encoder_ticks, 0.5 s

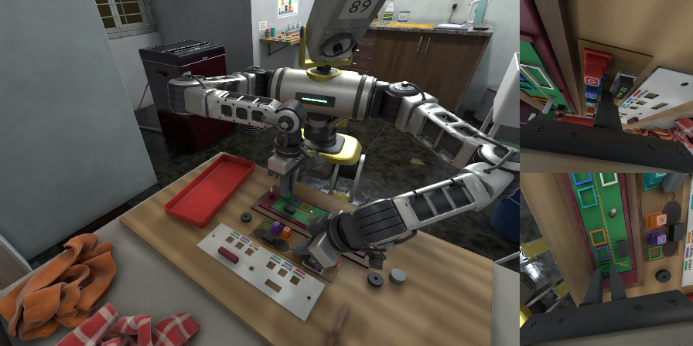R joints 100 15 -92 109 99 -88 14, 339 9 65, 1 0 -100, 98 -18 1, 13. L joints 83 42 -86 87 118 -69 -63, 480 97 35, -10 -60 -79, 98 -18 2, 0. Torso joints 279. Base. Camera 828 184 508, -71 -37 -60, -44 90 -3
3183,2217,1005,3288,3174,1048,2208,13,2996,2530,1066,3033,3387,1264,1329,0,279,0,0,2048

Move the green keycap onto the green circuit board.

3156,2214,983,3284,3143,1066,2206,7,2985,2522,1052,3020,3372,1267,1326,0,277,0,0,2048
